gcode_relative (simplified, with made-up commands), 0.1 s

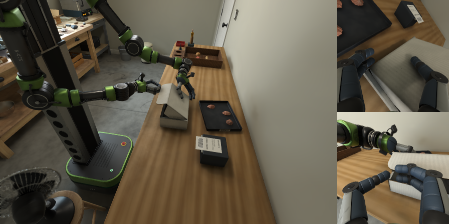R 497 87 962, 91 38 -14, 39 -92 0, 9, tips 0 -14 129, 12 12 131, -12 13 130. L 663 76 918, 36 -73 -58, -63 -65 43, 80, tips 0 49 145, 12 -48 147, -12 -48 147. Base. Camera 651 -719 1476, -9 75 -66, 99 16 5

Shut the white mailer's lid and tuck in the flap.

T1 G91 G1 X4.0 Y3.0 Z-2.6 A-0.1 B0.2 C0.0 S7.9
T1 M100 (thumb) 0.0 0.9 -1.0
T1 M100 (index) 0.0 -0.2 -0.9
T2 G91 G1 X-0.2 Y1.6 Z-0.6 A0.0 B0.0 C0.0 S79.2
